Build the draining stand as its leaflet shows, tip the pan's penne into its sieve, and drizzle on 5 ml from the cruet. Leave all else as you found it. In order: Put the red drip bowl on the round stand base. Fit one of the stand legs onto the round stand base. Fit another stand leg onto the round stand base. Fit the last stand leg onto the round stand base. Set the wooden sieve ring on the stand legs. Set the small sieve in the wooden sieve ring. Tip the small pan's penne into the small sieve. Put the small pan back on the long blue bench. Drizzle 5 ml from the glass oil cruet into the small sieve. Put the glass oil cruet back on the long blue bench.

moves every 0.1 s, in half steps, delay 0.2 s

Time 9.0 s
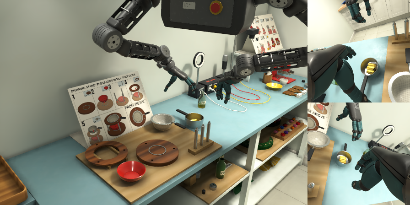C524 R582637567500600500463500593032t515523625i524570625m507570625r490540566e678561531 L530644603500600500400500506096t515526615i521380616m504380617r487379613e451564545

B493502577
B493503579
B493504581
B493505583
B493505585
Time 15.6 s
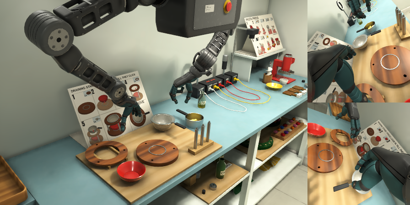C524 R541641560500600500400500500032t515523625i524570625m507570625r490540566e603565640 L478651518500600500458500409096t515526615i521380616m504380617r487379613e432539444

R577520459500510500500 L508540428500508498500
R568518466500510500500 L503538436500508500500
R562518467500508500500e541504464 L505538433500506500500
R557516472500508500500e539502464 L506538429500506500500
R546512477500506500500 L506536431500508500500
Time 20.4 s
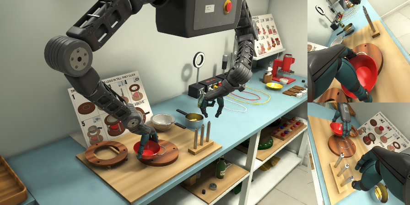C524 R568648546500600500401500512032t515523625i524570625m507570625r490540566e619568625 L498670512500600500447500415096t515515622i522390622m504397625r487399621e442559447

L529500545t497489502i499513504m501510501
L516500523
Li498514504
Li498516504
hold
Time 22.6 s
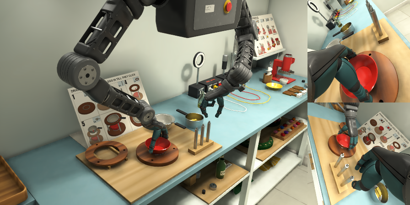C524 R568648546500600500401500512032t515523625i524570625m507570625r490540566e619568625 L507676525498600497447496415096t516518621i522388622m504396625r487398622e445569457

Lt502511492i499489490m500484491r501485493
Lt498506495i500490491m500489493r500489493
Lt498502498i500498498r500495496
Lt498498501
hold
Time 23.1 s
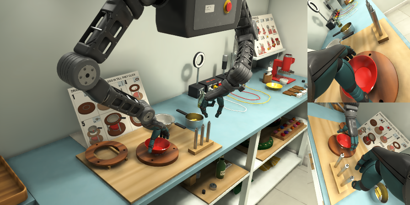C524 R568648546500600500401500512032t515523625i524570625m507570625r490540566e619568625 L507676525498600497447496415096t516528614i521378613m504380617r488381614e445569457

Li500501501
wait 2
L504502507
L507504513
L509502512
L506500507
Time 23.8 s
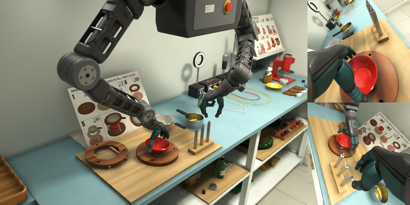C524 R568648546500600500401500512032t515523625i524570625m507570625r490540566e619568625 L507676526498600497447496415096t515526615i521380615m504380617r487379613e445570458

L503500505
L503500505
hold
L500500500
L494500493
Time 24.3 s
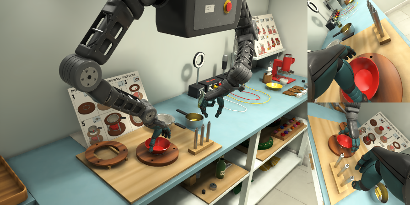C524 R568648546500600500401500512032t515523625i524570625m507570625r490540566e619568625 L509676527498600497447496415096t515526615i521380615m504380617r487379613e446571459

L491500488
L493500489
hold
hold
hold
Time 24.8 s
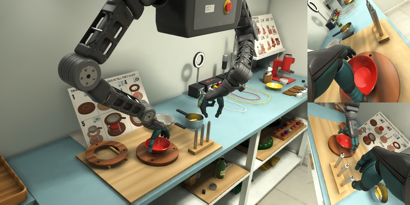C524 R568648546500600500401500512032t515523625i524570625m507570625r490540566e619568625 L507676526498600497447496415096t515526615i521380615m504380617r487379613e445570458

R498510499 L500488500
R493524497 L500472500
R493544497 L493446496500498500500
R496560499 L483430490500494500500
R498572499e475526483 L461440474500482500500e478442458
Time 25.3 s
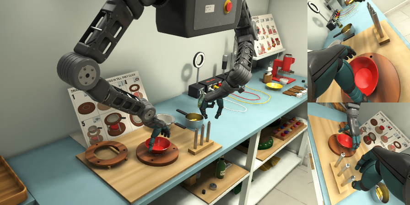C524 R567652546500600500401500512032t515523625i524570625m507570625r490540566e618570624 L507672526498600497447496415096t515526615i521380615m504380617r487379613e443567456

R500576498e473528482 L439460459500470500500
R500570498e477526481 L425478450500464502500
R500558498 L424490448502464501500
R500542500 L424494448502464500500
R500526500 L424496448502464500500
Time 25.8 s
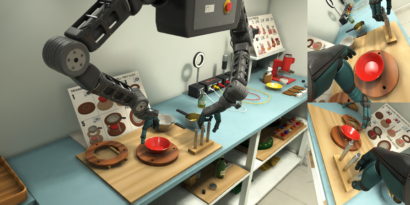C524 R567670546500600500401500512032t515523625i524570625m507570625r490540566e612577619 L493660516499600496468496405096t515526615i521380615m504380617r487379613e440550442

R502514500 L424496448502462501500
L424496448502462501500
L425494450502462500500
L425494450502464500500
L425496450500464500500
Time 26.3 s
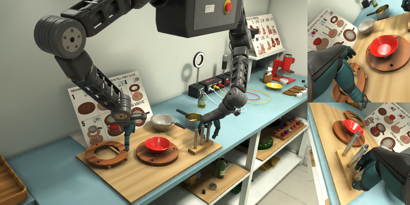C524 R567676546500600500401500512032t515523625i524570625m507570625r490540566e611578617 L473658502500600498502498400096t515526615i521380615m504380617r487379613e439536436

L425496450500462500500
L425496450502462501500
L425494450502464501500
L431496451500466500500
L439496457500470500500
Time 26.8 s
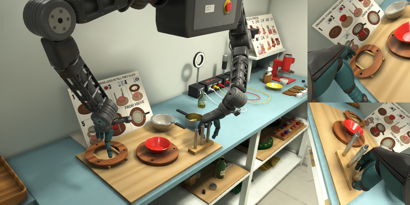C524 R567676546500600500401500512032t515523625i524570625m507570625r490540566e611578618 L452657488500600500535500406096t515526615i521380615m504380617r487379613e433526438

L456498469500478500500
L473498482500486502500
L488500491
L497500497500498500500
hold
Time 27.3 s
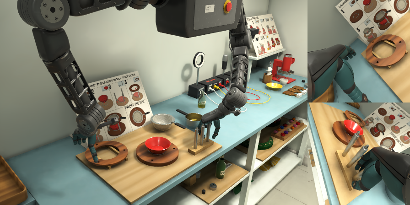C524 R567676546500600500401500512032t515523625i524570625m507570625r490540566e611578618 L440656480500600500554500416096t515526615i521380615m504380617r487379613e431523439

hold
Rt500505500i500495500m500495500
L500500500
Rt500505500i500495500m500495500
Rt500505500i500495500m500495500
Rt500504500i500495500m500495500
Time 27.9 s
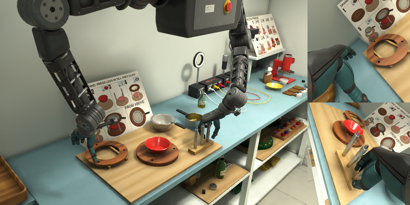C524 R567676546500600500401500512024t515527625i524566625m506566625r490540566e611578617 L440656480500600500554500416096t515526615i521380615m504380617r487379613e431523439

Rt500504500i500494500m500494500
Rt500505500i500494500m500494500
Rt500505500i500494500m500494500
Rt500500499i500494500m500499500
Ri500494500m500500499
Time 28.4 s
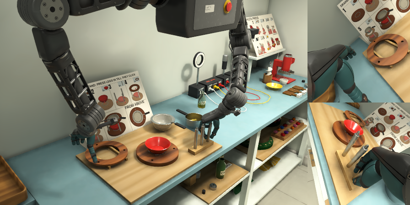C524 R567675546500600500401500512010t515533625i524556626m507559626r490540566e611578618 L440656480500600500554500416096t515526615i521380615m504380617r487379613e431523439

Rt500507498i499498499m499495498
R500500500t501514497i498497498m499492497r500500497
R500498500i499498498
R500488500t500511497r500500497
R500476500i499497498r500500497
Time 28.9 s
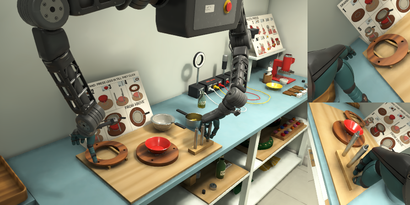C524 R567675546500600500401500512006t516535624i523553625m506559626r490541564e611578618 L440656480500600500554500416096t515526615i521380615m504380617r487379613e431523439

R500464500m500492496
R499452502r500500497
R492434502e511480522
R480424501t499509497r500501497e505482523
R449442500500496500500t499511496m500491496
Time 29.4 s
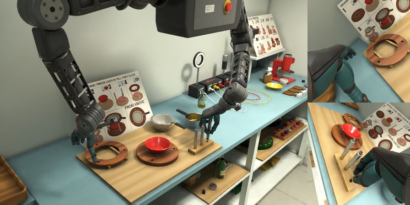C524 R567666546500600500401500512006t516536624i523553624m506559626r490541560e614574621 L440656480500600500554500416096t515526615i521380615m504380617r487379613e431523439

R418470499500494500500t499512496i500496499m500490496r500501498
R398490495500494502500t500514496r499501498
R399498489500496500500m499489495e440534489
R404500475500496500500t499509498i499499500m499491496r500501499e433540479
R406498458500496500500t499509497e432542465
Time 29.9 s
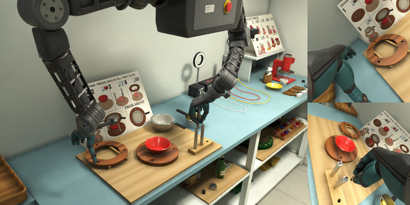C524 R548656545500600500400500509005t516536624i524552625m507559627r490542557e605578622 L440656480500600500554500416096t515526615i521380615m504380617r487379613e431523439

R416498442500496500500t499510496i499498499m499490495e435544450
R424500431e436542439
R427500427500498500500t499509497i500498499e439538432
R429498424t499510497e438530430
R429498426t499512496e438524428
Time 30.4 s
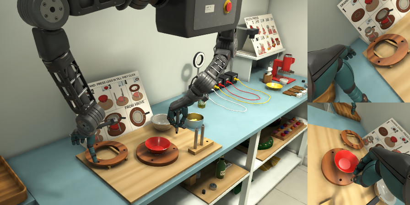C524 R525656531500600500400500506005t515535624i523552625m506559626r490543556e588590608 L440656480500600500554500416096t515526615i521380615m504380617r487379613e431523439

R429500426500498500500t499514496i499498499m499489495e440518428
R432504430i499497499e442512429
R440512436498498500500
R459532456
R478550478t499513495
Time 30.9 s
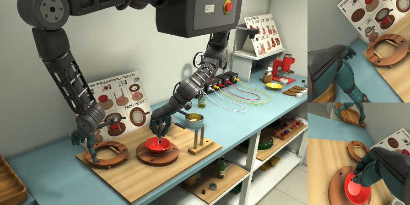C524 R506657512500600501400500504005t515536624i523552625m505559626r490543556e572594589 L439656480500600500554500416096t515526615i521380615m504380617r487379613e431523439

R494546493
R500532498
R500516500t499511496i500499499
Rt498509497i500500499m500490495
Ri500501500
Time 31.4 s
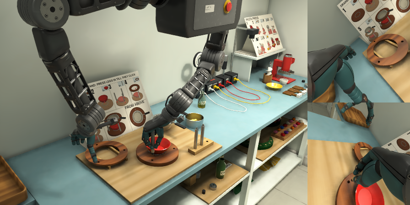C524 R502667507500600500400500504005t515536624i523552625m505559626r490543556e570594583 L440656480500600500554500416096t515526615i521380615m504380617r487379613e431523439

hold
R500502500i500499500
R502510500
R503518497
R503518495e493500496
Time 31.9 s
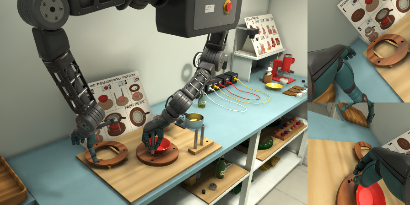C524 R502668507500600500400500504005t515536624i524553624m505559626r490543556e570594583 L440656480500600500554500416096t515526615i521380615m504380617r487379613e431523439

R501514496
R499512502
R497510503
R495508503
R495506503
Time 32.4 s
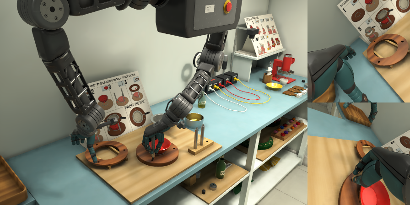C524 R502672507500600500400500504005t515536624i524553624m505559626r490543556e569594582 L440656480500600500554500416096t515526615i521380615m504380617r487379613e431523439

R499506502
R500508500
hold
hold
hold
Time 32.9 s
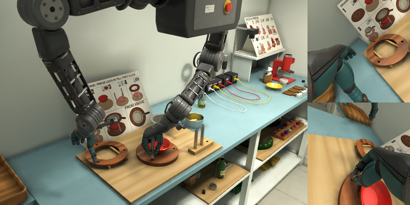C524 R501674507500600500400500504005t515536624i524553624m505559626r490543556e568594581 L440656480500600500554500416096t515526615i521380615m504380617r487379613e431523439

R500512500t497507498m501492496
R502526500t498505498i500501500m501493497r500500501
R502532500t498504499i500501501m500494498r500499502e504500481
R502534501t499505499r500499503e513500476
R504534501i499499500e513500476
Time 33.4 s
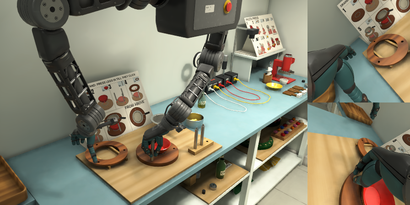C524 R501677507500600500400500504007t514534624i524553625m507558625r490543557e568594579 L439656480500600500554500416096t515526615i521380615m504380617r487379613e431523439

R505532505t501506499m500497499r500499502e510500481
R508530506i500500499r500499502e506500488
R510528506t502506498i500501500e503502493
R510516506r500500502e511502493
R510504506t501506499e516502496
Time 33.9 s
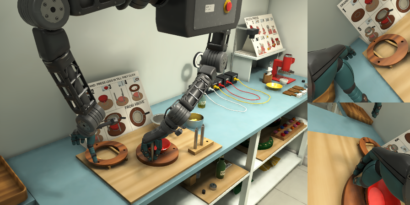C524 R500679506499600498400499504008t514532625i523553624m506557625r490541560e571594576 L440656480500600500554500416096t515526615i521380615m504380617r487379613e431523439

R507494504504500499500r500500502
R507486503t499505499
R504486501
Rt498504499
hold
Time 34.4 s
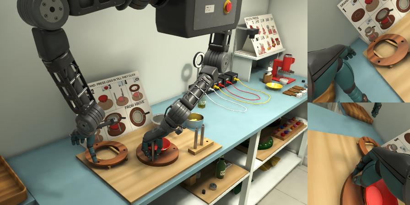C524 R501677507501600500400501504008t516533625i523555625m506558626r490541563e574594576 L440656480500600500554500416096t515526615i521380615m504380617r487379613e431523439

Ri500499500
Rt499503499m500498499
Rt500501500i500499500m500499500
Rt500499500i500501500m500501500
Rt500497500i500503500m500503500
Rt500495500i500506500m500505500
Rt500489499i500514500m500512499r500500501
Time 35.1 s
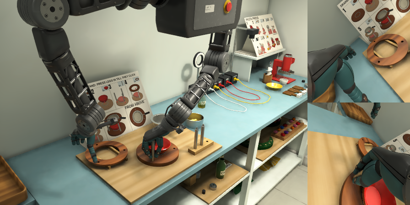C524 R501677507500600500400500504011t516532625i523555626m506559626r490541563e574594576 L440656480500600500554500416096t515526615i521380615m504380617r487379613e431523439

Rt500492499m500510499r500499502
Rt499496499m500506499r500499503
hold
hold
hold
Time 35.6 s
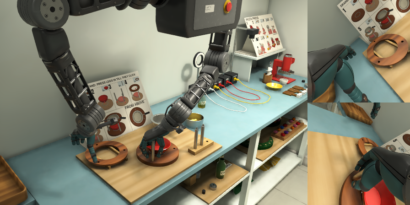C524 R501677507500600500400500504032t515523624i523570625m506571625r490540566e574594576 L440656480500600500554500416096t515526615i521380615m504380617r487379613e431523439

hold
R500488500
R500472500
R500448500
R500426500e511502522
R500408500e509500522
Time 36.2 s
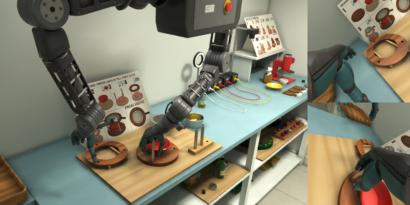C524 R502671507500600500400500504033t515523624i523570626m506571625r490540566e575594578 L440656480500600500554500416096t515526615i521380615m504380617r487379613e431523439

R503404505
R528426516
R559456531500502500500
R580480545500504500500e563494551
R590494549500504500500e567488558
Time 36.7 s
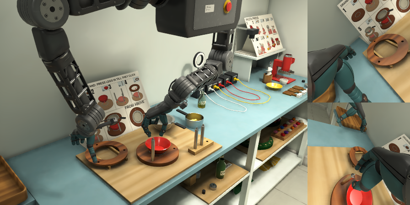C524 R508650510500600500400500504033t515523624i523570626m506571625r490540566e583594586 L439656480500600500554500416096t515526615i521380615m504380617r487379613e431523439

R592500550500504500500e569482558
R593500548502504500500e571476555
R591498548502504500500e568470552
R591500548500504500500e566464554
R592500550500504500500e566460552
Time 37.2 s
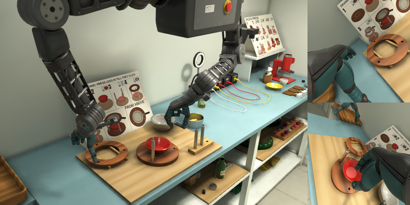C524 R532649524500600500400500508033t515523624i523570626m506571625r490540566e602589601 L440656480500600500554500416096t515526615i521380615m504380617r487379613e431523439

R590500549500504500500e563456549
R584498544500504498500e556454544
R575500540e546456538
R554500528500502500500e531466528
R531500517
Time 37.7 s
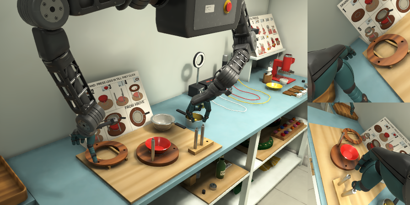C524 R557648537500600500401500511033t515523624i523570626m506571625r490540566e617577614 L440656480500600500554500416096t515526615i521380615m504380617r487379613e431523439

R514500507
hold
R500500500
hold
hold
hold
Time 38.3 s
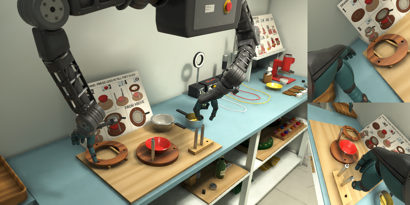C524 R560648539500600500401500512033t515523624i523570626m506571625r490540566e620574616 L440656480500600500554500416096t515526615i521380615m504380617r487379613e431523439

R498510499
R495524497
R495544497
R497560497
R498572499
R498576500e475522483
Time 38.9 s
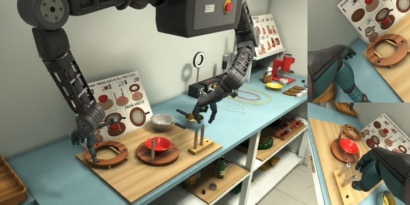C524 R559655538500600500401500512033t515523624i523570626m506571625r490540566e618577614 L440656480500600500554500416096t515526615i521380615m504380617r487379613e431523439

R500568500e476522485
R500556500e480518486
R502542500
R500528500
R500514500
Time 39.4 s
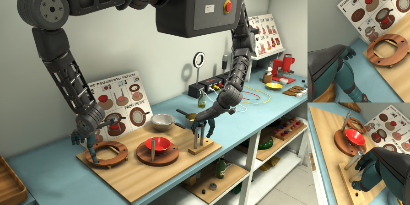C524 R559674538500600500401500512033t515523624i523570626m506571625r490540566e612581610 L440656480500600500554500416096t515526615i521380615m504380617r487379613e431523439

hold
hold
Rt500505500i500495500m500495500
hold
Ri500494500m500495500
Rt500504500i500494500m500495500
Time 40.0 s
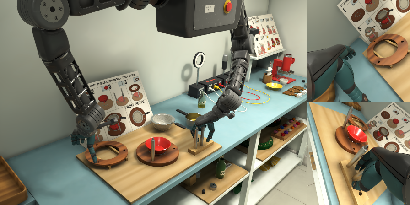C524 R559675538500600500401500512025t515526624i524566626m506567625r490540566e612582609 L440656480500600500554500416096t515526615i521380615m504380617r487379613e431523439

Ri500494500m500495500
Rt500504500i500494500m500495500
Rt500504500i500494500m500495500
Rt500504500i500494500m500495500
Rt500504500i500494500m500495500
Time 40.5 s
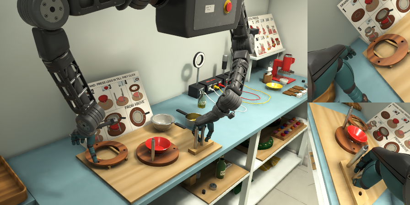C524 R559675538500600500401500512014t515531624i524558626m506560625r490540566e612582610 L440656480500600500554500416096t515526615i521380615m504380617r487379613e431523439

Rt500502499i500498499m500499499
Rt500507498i499497498m500497498r500500498
Rt501513496i499496498m499495497r500500497
R500498498t501509497i499497499m499495498r500500497
R500488498t501509498i499496499m500494498r500500497
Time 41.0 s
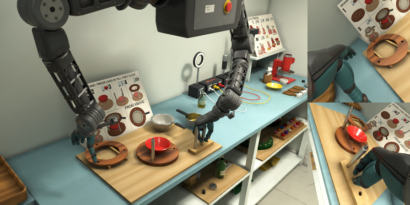C524 R559675538500600500401500512008t515533624i524553625m507558625r490540565e612582610 L440656480500600500554500416096t515526615i521380615m504380617r487379613e431523439

R500476500t500508498r500500497
R502464501r500500497
R500450500r500500497
R493434504500498500500e511484522
R478424511502494500500r500501498e507482529
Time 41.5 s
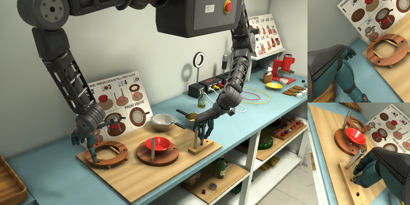C524 R559669538500600500401500512006t516534624i523553625m507558626r490540560e615580612 L440656480500600500554500416096t515526615i521380615m504380617r487379613e431523439

R448444524502486500500t500510497m499493497r500501498e490486535
R422472537500480500500t500512496i499496498m499492496e467494543
R406490545500476502500t500513496i499495498r500501499e451498546
R405498543500474500500e445500544
R404500537500472500500t500508497i499498499m500494497r500501499e435502540
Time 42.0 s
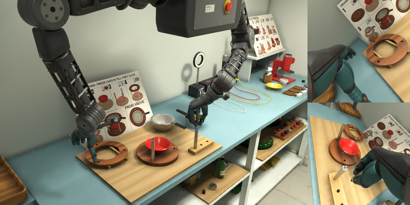C524 R543656545500600501400500498006t516535624i523552625m506558625r490541557e609577622 L440656480500600500554500416096t515526615i521380615m504380617r487379613e431523439

R400500530498474500500t500509497m500493497r500501499e426502536
R399500509498476500500t500510497i499497499e415508522
R401500490500476500500t500509497e405514508
R403498471500478500500e398518495
R405500461500480500500t500511497e398518485
